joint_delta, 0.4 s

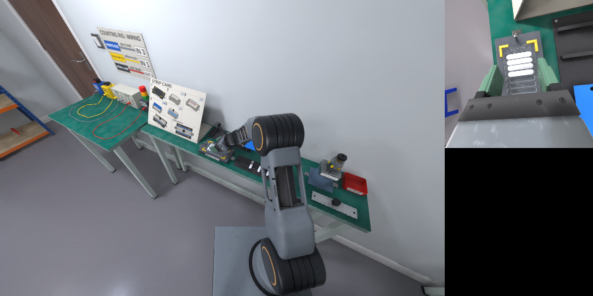R joints -10 40 100 82 36 59, 589 208 59, 34 66 -67, 89 -46 0, 64. Torso joints 441. Base. Camera 19 168 667, 67 1 -74, 1 -100 0

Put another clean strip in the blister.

R589421616488546429500 B500500500
